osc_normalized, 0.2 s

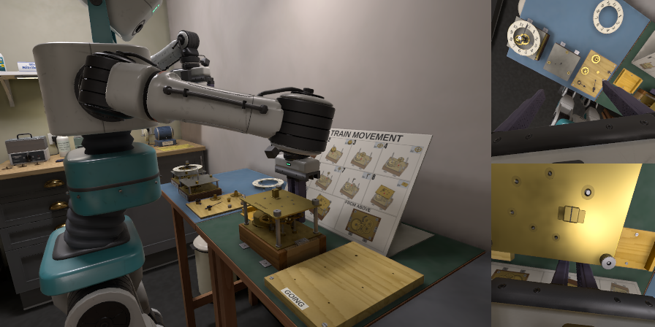R 460 -196 42, 0 0 -100, 0 100 0, 14. L 353 239 317, 0 0 -100, 61 -79 0, 128. Base. Camera 1 -772 357, 46 86 -21, 87 -49 -7

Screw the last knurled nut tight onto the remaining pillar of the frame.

[0.001, 0.000, 0.267, 0.000, 0.000, 0.000, 1.00, 0.000, 0.000, 0.000, 0.000, 0.000, 0.000, -1.00, 0.000, 0.000, 0.000]
